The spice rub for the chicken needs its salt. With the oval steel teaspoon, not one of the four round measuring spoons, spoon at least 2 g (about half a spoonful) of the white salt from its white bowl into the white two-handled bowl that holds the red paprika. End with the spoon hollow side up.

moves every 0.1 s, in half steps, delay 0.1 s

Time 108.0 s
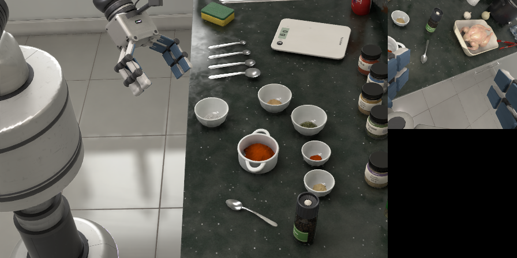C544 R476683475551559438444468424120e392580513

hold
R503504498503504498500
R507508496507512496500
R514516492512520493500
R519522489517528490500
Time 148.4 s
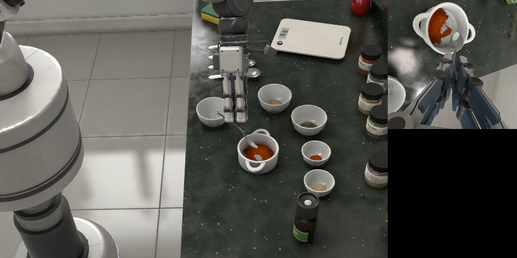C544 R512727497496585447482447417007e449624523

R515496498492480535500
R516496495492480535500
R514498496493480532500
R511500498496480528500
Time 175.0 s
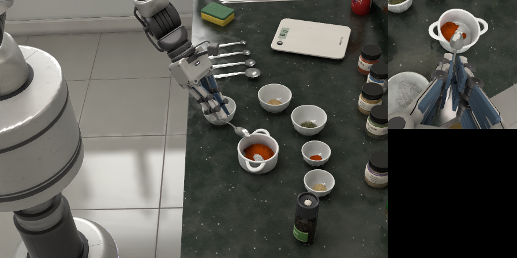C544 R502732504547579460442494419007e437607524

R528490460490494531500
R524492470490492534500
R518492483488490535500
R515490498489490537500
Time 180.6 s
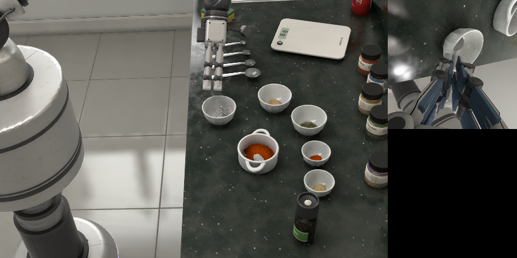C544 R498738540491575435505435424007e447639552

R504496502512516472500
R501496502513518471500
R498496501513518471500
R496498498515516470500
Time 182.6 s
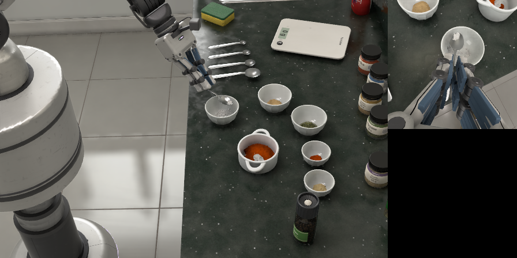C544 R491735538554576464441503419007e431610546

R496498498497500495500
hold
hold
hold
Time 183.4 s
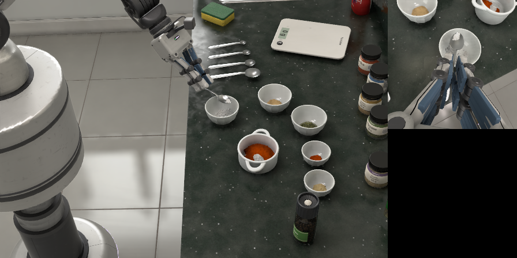C544 R491735538555575463441503419007e431610547

R521490437
R529490416
R534490404
R533494402
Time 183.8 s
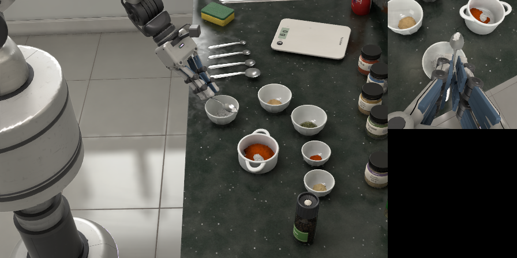C544 R495733525556575464441504419007e433608539

R533496406497500506500
R531496415495500515500
R530492433492498526500
R528488449489496532500
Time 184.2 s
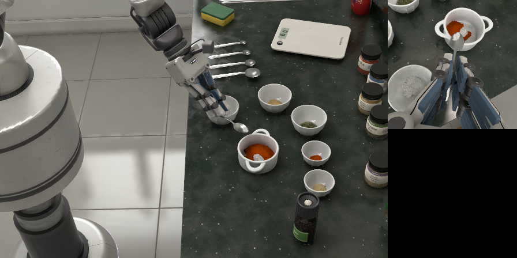C544 R501733507551578462441499419007e437607526

R528488460489494532500
R525492460489494532500
R521494469489494532500
R518492483490492534500
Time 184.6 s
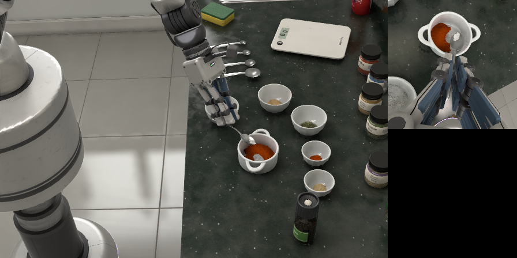C544 R506731498534584458446481418007e438608521

R515490498489490537500
R513490502490488538500
R513492502490486538500
R513492499490486538500
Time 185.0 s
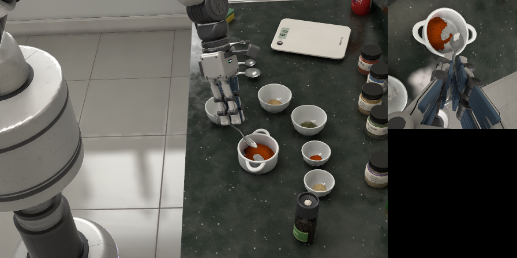C544 R510729497513587453461461417007e443614521

R513494499492484537500
R516494500492482537500
R515496498492482537500
R515496498491482536500
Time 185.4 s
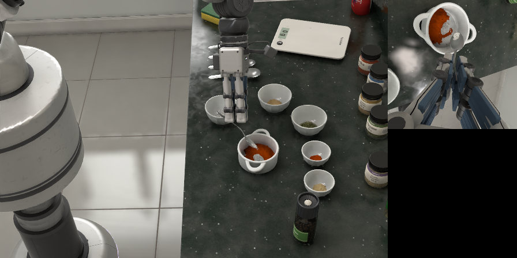C544 R512727497498586450479450416007e448621522

R515496498492480535500
R515496498492478535500
R512498497495480531500
R512500497496480528500
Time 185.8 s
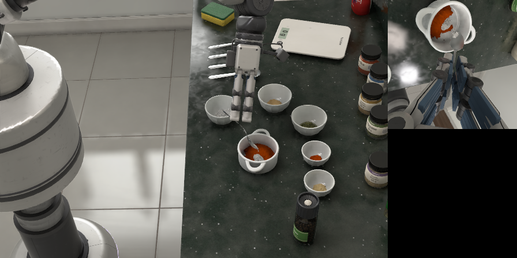C544 R515727497485582444503444417007e453632523

R508500498497488518500
hold
hold
hold
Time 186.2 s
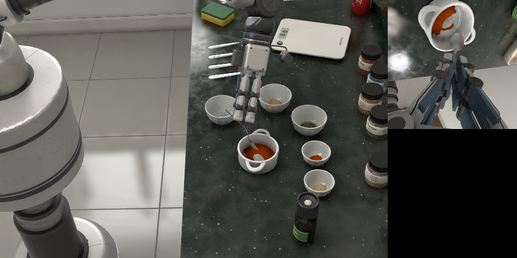C544 R516727496480579442515444419007e456639524

hold
hold
hold
hold
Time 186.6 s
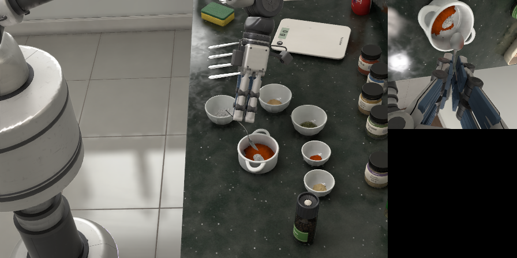C544 R516727496480579442514444419007e456639524

R496482489506492494500
R490466476512486486500
R485458458519484477500
R483466447520486472500
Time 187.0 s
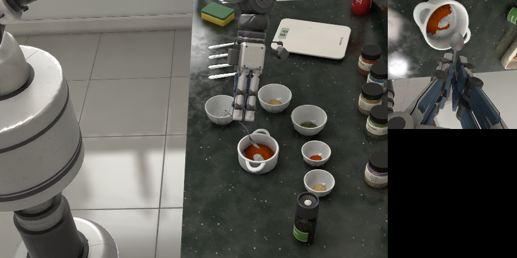C544 R515723493489583445516447417007e453631522

R488478440522488471500
R490486439521492469500
R489496437523494468500
R489502437522494466500
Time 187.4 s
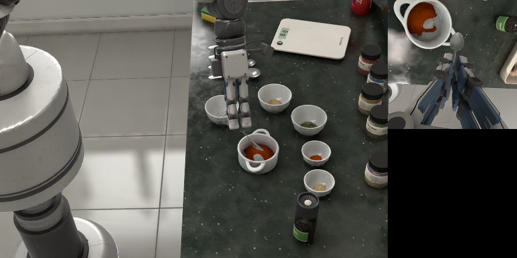C544 R512719480513590459511458410007e440609509

R491508438523496468500
R495512440522498466500
R497520439522500466500
R497526439522500466500
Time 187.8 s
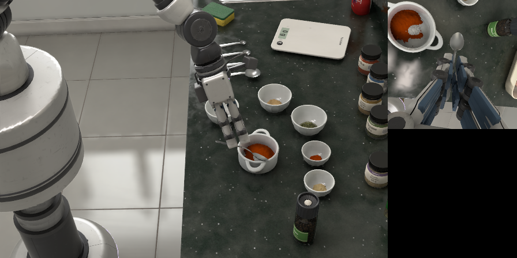C544 R511721470532590472506468405007e434604501

R497532439522502466500
R501540442522504466500
R502550443522504466500
R503560445522504466500
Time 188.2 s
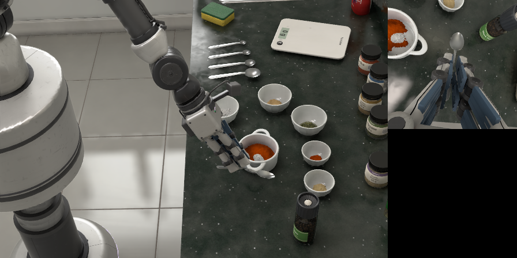C544 R510728458552584484499482402007e432606489

R505570449521504469500
R504580456519504473500
R503572470514502480500
R501558486509502488500
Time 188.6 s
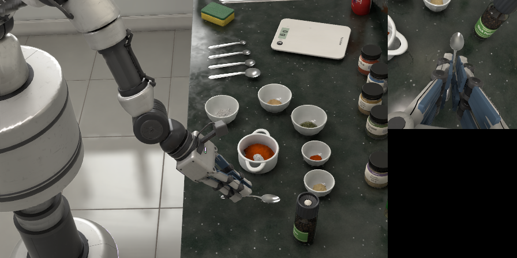C544 R511742449567574493494496400007e436618474

R501538495505502492500
R500530500
R502518499
R500512500
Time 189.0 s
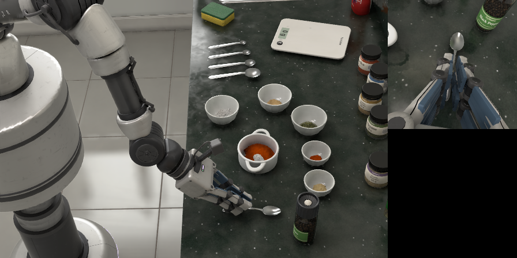C544 R511749448571571495493500400007e439628469

R500506500
hold
hold
hold
R500500500500500500519
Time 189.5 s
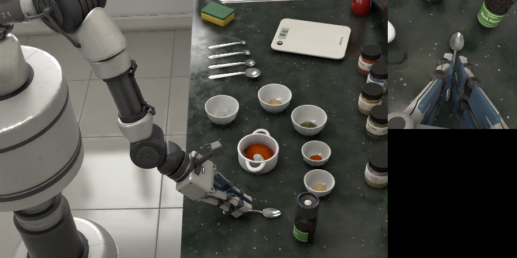C544 R511750448570571495493500400007e439629468

hold
hold
hold
hold
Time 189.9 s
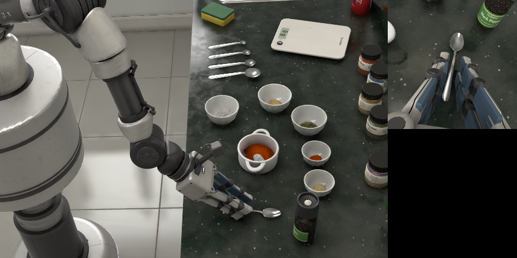C544 R511750448570571495493500400026e439629468

hold
R498492501
R497480502
R491460501500500500534
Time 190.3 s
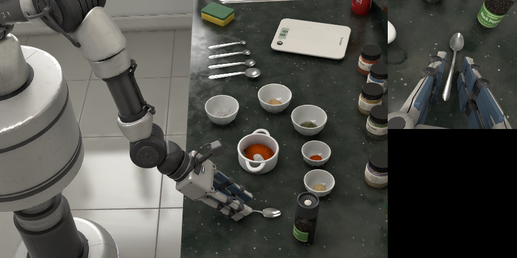C544 R511749448570571495493500400026e439629468

R481444499
R470432501
R462432502
R460438503
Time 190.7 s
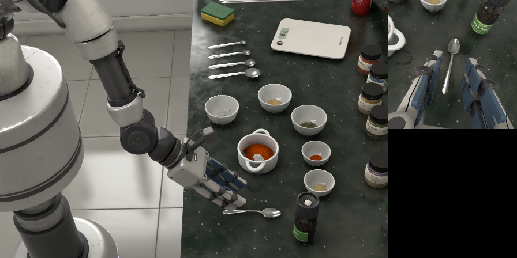C544 R505737448570571495493500400046e432616471

R462448502
R472464503
R485482502
hold
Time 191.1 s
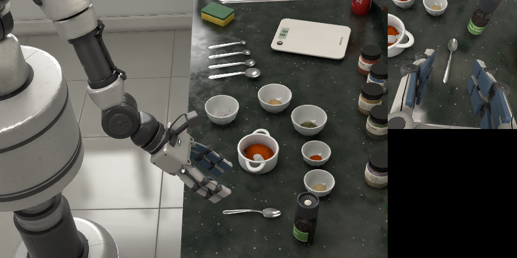C544 R500729448571571495493500400060e427610472

hold
hold
hold
hold
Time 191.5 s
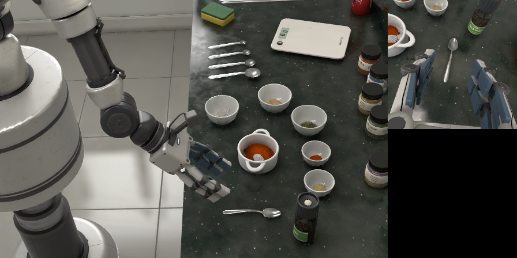C544 R500729448570571495493500400060e426609472

hold
hold
hold
hold
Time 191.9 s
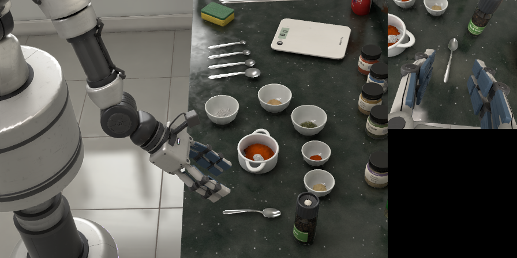C544 R500729448570571495493500400060e426609472

hold
hold
hold
hold
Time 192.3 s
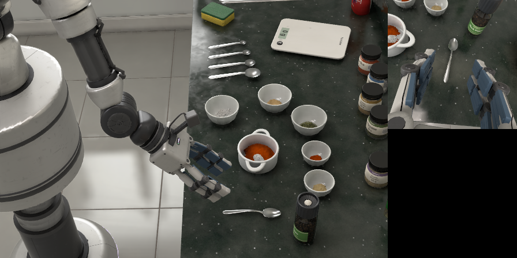C544 R500729448570571495493500400060e426609472

done
